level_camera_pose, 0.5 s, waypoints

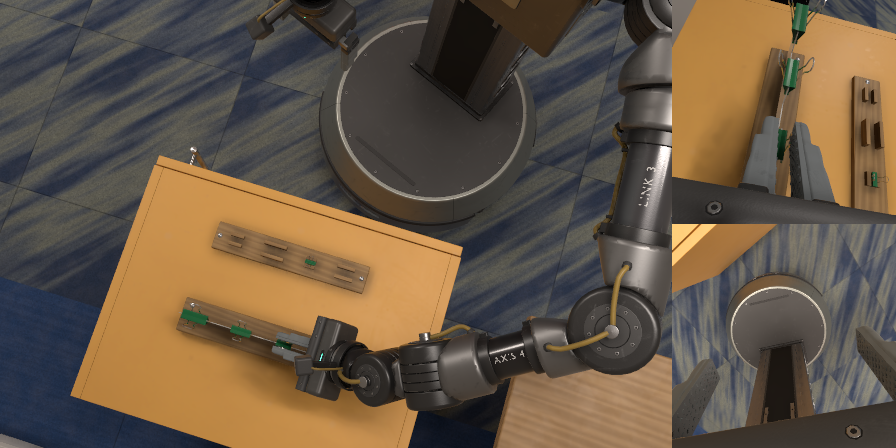R -26 1013 466, 0 100 0, -76 0 65, 110. L -78 1174 29, -71 67 22, 30 0 96, 11. Camera 1321, 0 98 18, 100 0 0
R493753366500600500424500565110 L481794257429567522530500596011

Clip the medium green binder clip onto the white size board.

L481794257429567522530500596042
